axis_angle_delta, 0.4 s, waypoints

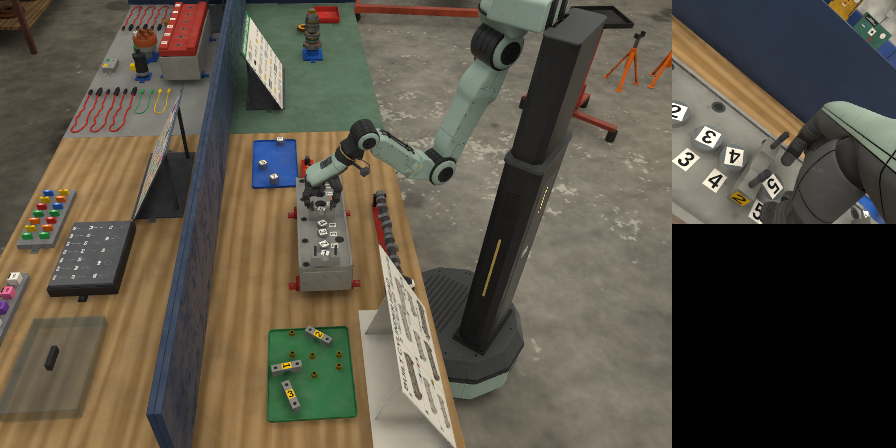R 344 478 159, 1 0 -100, 72 70 1, 31, tips 19 21 148, 20 91 150, 8 52 88, -14 48 79. Base. Camera -453 1496 1247, 44 -60 -67, -80 -60 2

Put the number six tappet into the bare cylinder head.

position: 1.6 -1.2 9.0; rotation: -0.62 -0.33 0.72 0.3; gripper: 3.4; thumb: 0.0 -0.2 0.0; index: 0.0 0.2 0.0; middle: 0.0 0.0 0.1; ring: 0.0 0.0 0.1
base: 0.0 0.0 0.0
